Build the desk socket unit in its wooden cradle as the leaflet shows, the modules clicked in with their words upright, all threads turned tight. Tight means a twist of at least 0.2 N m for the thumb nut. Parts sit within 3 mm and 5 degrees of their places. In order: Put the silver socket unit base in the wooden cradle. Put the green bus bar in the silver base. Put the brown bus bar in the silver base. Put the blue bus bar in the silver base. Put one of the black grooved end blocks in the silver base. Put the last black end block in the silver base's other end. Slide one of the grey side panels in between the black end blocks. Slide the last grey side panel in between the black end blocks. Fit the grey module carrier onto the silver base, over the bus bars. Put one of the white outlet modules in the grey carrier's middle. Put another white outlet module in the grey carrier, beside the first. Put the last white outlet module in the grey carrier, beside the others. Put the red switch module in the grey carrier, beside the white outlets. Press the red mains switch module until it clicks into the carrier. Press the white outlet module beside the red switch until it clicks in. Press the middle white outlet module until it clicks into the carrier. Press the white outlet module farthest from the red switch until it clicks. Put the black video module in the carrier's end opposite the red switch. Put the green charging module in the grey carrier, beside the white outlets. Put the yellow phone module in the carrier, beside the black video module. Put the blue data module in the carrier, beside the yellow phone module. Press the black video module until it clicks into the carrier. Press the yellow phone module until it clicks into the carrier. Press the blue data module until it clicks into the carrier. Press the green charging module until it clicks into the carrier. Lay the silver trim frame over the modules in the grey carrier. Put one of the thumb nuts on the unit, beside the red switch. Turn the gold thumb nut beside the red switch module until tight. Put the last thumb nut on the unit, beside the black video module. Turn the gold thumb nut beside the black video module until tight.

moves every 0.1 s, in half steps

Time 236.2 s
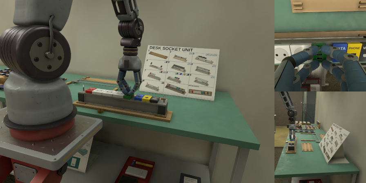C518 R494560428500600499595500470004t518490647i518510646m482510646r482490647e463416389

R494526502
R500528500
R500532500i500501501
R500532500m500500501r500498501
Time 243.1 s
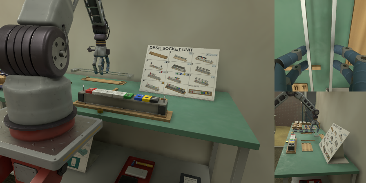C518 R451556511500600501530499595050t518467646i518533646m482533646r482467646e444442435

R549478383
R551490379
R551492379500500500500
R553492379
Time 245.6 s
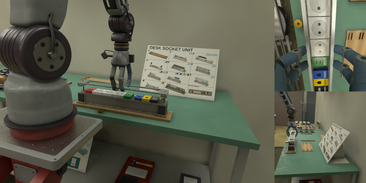C518 R486555430501600503531497595050t518467646i518533646m482533646r482467646e457414385

R500512498502500500500
R500510498
R500510500
R500510500
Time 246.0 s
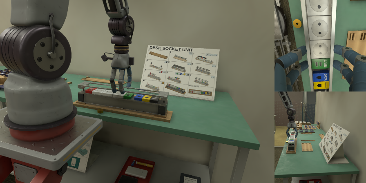C518 R486557430501600504531496595050t518467646i518533646m482533646r482467646e458414387

R498510500
R500500500
hold
hold
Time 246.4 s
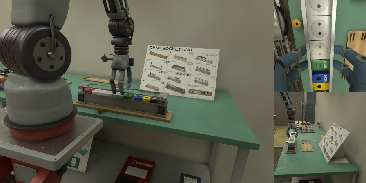C518 R486558430501600504531496595050t518467646i518533646m482533646r482467646e458415387

hold
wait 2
R500498498
R498496498
R496496498
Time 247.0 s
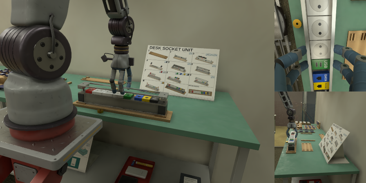C518 R486557430501600504531496595050t518467646i518533646m482533646r482467646e458414387

R496496498498500502500
hold
R498504498
R498508498
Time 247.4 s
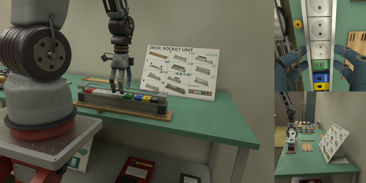C518 R486558430500600503531497595050t518467646i518534646m482534646r482467646e458414387

R500512498
R500498500
R498498498500500500500
hold
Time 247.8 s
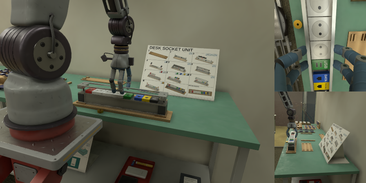C518 R486557430501600503530497595050t518467646i518534646m482534646r482467646e458414387

hold
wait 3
R500498496
hold
hold
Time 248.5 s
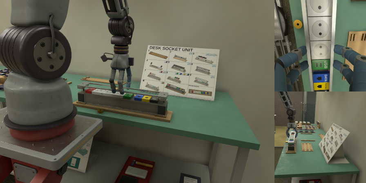C518 R486558430501600504530496595050t518467646i518534646m482534646r482468646e458414387

hold
R500502498
R500508498
R500512498498500500500
R500514498496500500500
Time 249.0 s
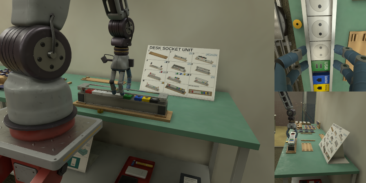C518 R486559430501600503530497595050t518468646i518534646m482534646r482468646e459415388

R500512500496500502500
R500512500494500502500
R500512500
R500510500
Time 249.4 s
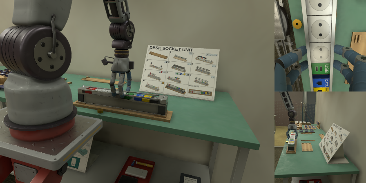C518 R486562430500600500530500595050t518467646i518534646m482534646r482467646e461416391

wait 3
R500502500t500512497i500482496m500482496r500518496
Rt500504499i500494499m500494499r500506499
Rt500499500i500501500m500501500r500499500
hold
Rt500499500
Rt500499500i500501500m500501500r500499500
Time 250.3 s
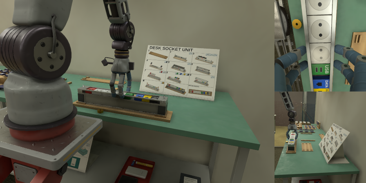C518 R486562430500600500530500595055t518465646i518536646m482536646r482465646e461417392

Rt500497500i500503500m500502500r500497500
Rt500495500i500505500m500505500r500494500
Ri500504500r500495500
Ri500502500m500502500r500497500
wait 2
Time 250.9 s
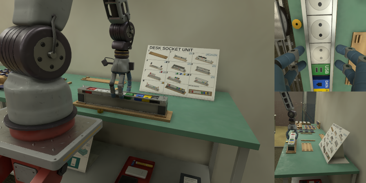C518 R486562430500600500530500595064t518460646i518540646m482540646r482460646e461417392

R500498500
R500490500
R500482500
R500478500
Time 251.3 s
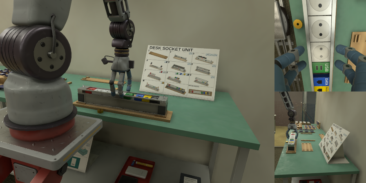C518 R486560430500600500530500595064t518460646i518540646m482540646r482460646e460416391

R500478500
R500486500
R500494500
hold
hold
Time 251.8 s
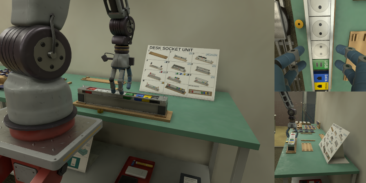C518 R486557430500600500530500595064t518460646i518540646m482540646r482460646e458415388

R492488502t500503500i500497500m500497500r500503500
R480476505t500507500i500493500m500493500r500507500
R457472511500498500500t500510500i500490500m500490500r500510500
R433478518500496498500t500511500i500488500m500489500r500511500
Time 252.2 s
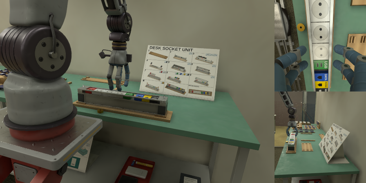C518 R482554431500600500530500595052t518466646i518535646m482534646r482466646e455413385

R407488523500494498500t500504499i500494499m500494499r500506499
R389496528500492498500t501500500i500500501m500500501r500500501
R378502531500492500500t500501500i500499500m500499500r500501500
R374504531500492500500i500497500m500497500r500503500
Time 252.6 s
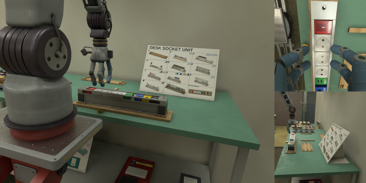C518 R461552436502600500525500597043t519471646i518530647m482530647r482471647e446412384

R374506531500490500500t500508498i500487497m500487497r500513497
R374506531498490500500t500501500i500498500m500498500r500502500
R372504533498492500500t500503499i500495499m500496499r500504499
R372504533500492500500t500498501i500504501m500504501r500496501
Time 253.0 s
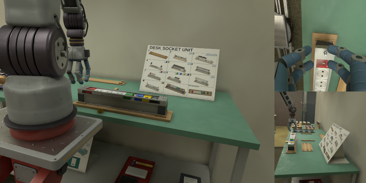C518 R436553442504600499519501598032t518475646i518523646m482523646r482477646e437413389

R374506533500490500500t500499501i500503501m500503501r500497501
R374506531500490498500
R374506531500492498500
R372504531500492500500
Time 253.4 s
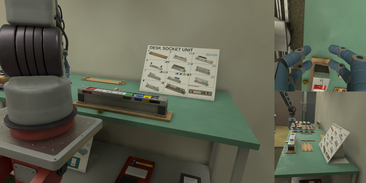C518 R410554448506600499513500599036t518474646i518525646m482526646r482474646e425416395

R374506533500492500500
R376510533500492500500
R386528531500492500500
R399548526500494500500
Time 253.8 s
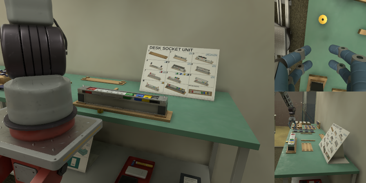C518 R386556455507600499507500600036t518474646i518526647m482526646r482474647e412422403

R427564518500496500500
R457570511
R482560505
R494544502
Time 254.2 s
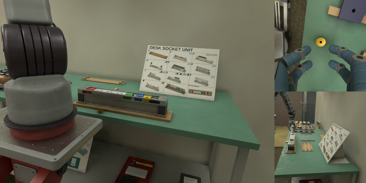C518 R375569457508600499506501600036t518474646i518526647m482526646r482474647e402431412

R498522500
R500510500
hold
hold
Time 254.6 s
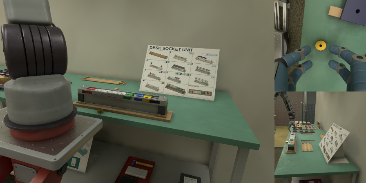C518 R375572458507600499506500600036t518474646i518526647m482526646r482474647e400433413

R500506500500490500500
R500516502500482500500
R500522502500484500500
R500524502500490500500
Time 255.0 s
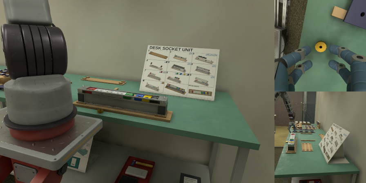C518 R375575458507600500497500600036t518474646i518526647m482526646r482474647e399434415

R500522500
R500518500
R500510500
hold
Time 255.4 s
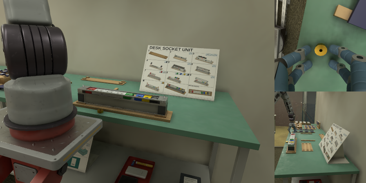C518 R375578458507600500495500600036t518474646i518526647m482526646r482474647e398436417

hold
Rt500501500i500499500m500498500r500502500
Rt500505500i500495500m500495500r500505500
hold
Rt500505500m500495500r500505500
Rt500505500i500495500m500495500r500505500
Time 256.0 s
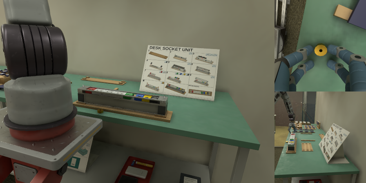C518 R375579458507600500495500600027t518479646i518521646m482521646r482479647e398436417

Rt500505500m500495500r500505500
Rt500505500i500495500m500495500r500505500
Rt500499500i500501500m500495500r500505500
Rt500499500m500495500r500505500
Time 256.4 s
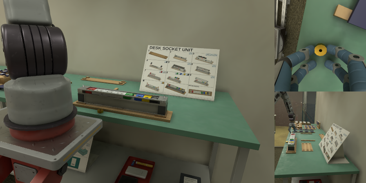C518 R375578458507600500495500600022t518482647i518520647m482516647r482484647e398436417

Rm500495500r500505500
Rm500495500r500505500
Rm500495500r500505500
Rm500495500r500505500
